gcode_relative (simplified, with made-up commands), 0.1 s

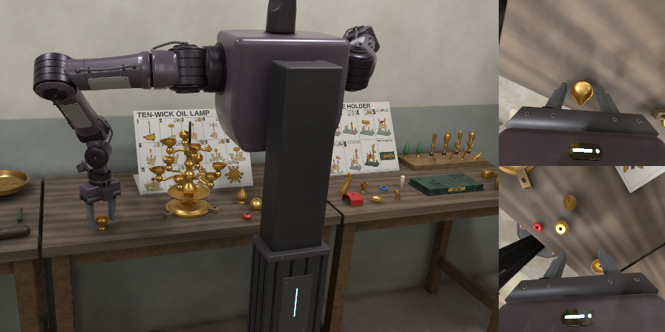R 370 -152 920, 0 1 -100, 79 -61 0, 62. L 329 418 812, -1 0 -100, 45 -89 0, 57. Base. Camera -1130 516 1536, 87 -34 -35, -34 -94 6

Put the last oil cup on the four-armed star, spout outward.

T2 G91 G1 X0.0 Y0.0 Z0.0 A0.0 B0.0 C0.0 S30.1
